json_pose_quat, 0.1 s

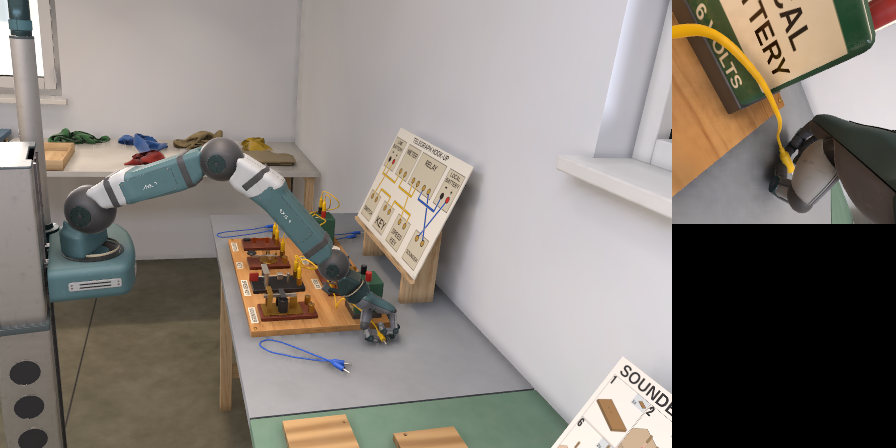R 697 -321 0, 2 -37 -93, 100 -1 3, 1, tips 18 34 106, 18 57 108, 6 43 71. Base. Camera 38 -1443 755, 39 86 -33, 92 -39 7
{"arm": {"position": [0.697, -0.321, 0.000], "rotation": [0.144, 0.700, 0.688, -0.125], "gripper": 0.001, "thumb": [0.018, 0.034, 0.106], "index": [0.018, 0.057, 0.108], "middle": [0.006, 0.043, 0.071]}, "base": [0.000, 0.000, 0.000]}

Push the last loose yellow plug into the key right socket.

{"arm": {"gripper": 0.000, "thumb": [0.018, 0.035, 0.106], "index": [0.018, 0.056, 0.107], "middle": [0.006, 0.044, 0.071]}}
